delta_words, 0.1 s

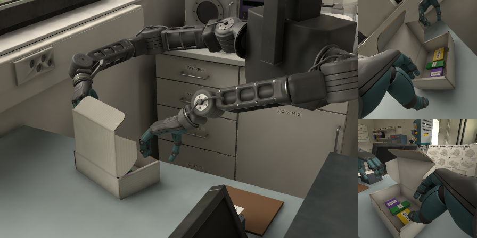R -265 717 1503, 50 75 -42, -31 -29 -90, 31, tips 15 24 125, 21 70 125, 4 70 126, -13 70 121. L -60 731 1288, -20 98 0, 95 19 -26, 54, tips 15 -12 124, 21 -81 125, 4 -81 125, -13 -81 122. Base. Camera 859, 0 43 90, 100 1 0

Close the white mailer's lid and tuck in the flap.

R right 6 down 3 away 1 ccw 10 tipleft 12t500500500i500500500m500500500r500500500 L right 5 up 7 near 16 tipaway 9 ccw 11 tipright 1 close 1t500500500i500500500m500500500r500500500
